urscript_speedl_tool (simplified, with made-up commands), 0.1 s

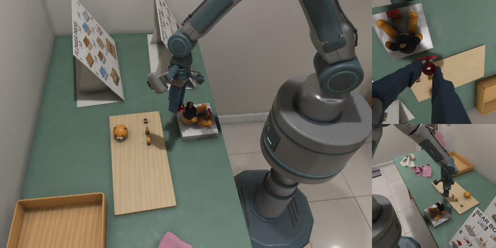R 2 808 743, -8 98 -19, -37 -21 -91, 26. Base. Camera 970, 4 77 64, 100 -5 0

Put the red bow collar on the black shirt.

speedl(in_tool([0.086, -0.166, 0.003, 0.00, 0.07, -0.41]), a=5)
rq_move(200)
set_base([0.000, 0.000, 0.00])
